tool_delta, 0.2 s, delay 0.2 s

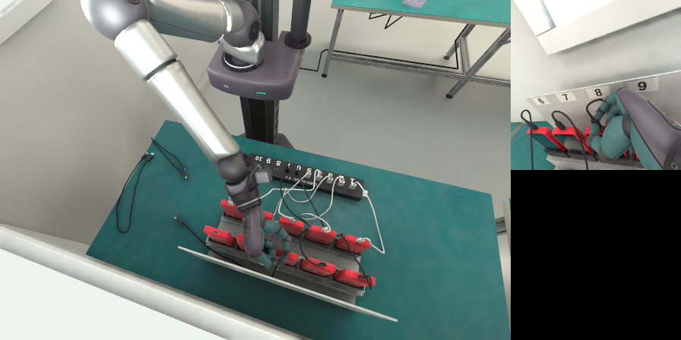R 41 557 65, 75 54 -38, -42 -6 -91, 0, tips 19 36 106, 19 53 108, 7 45 63, -10 42 56, -21 42 51. Base. Camera 754, -5 89 45, 100 6 0

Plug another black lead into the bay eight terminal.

R493496500509507490500t501514492i503487491m500500500r499499500l500500500 B500500500
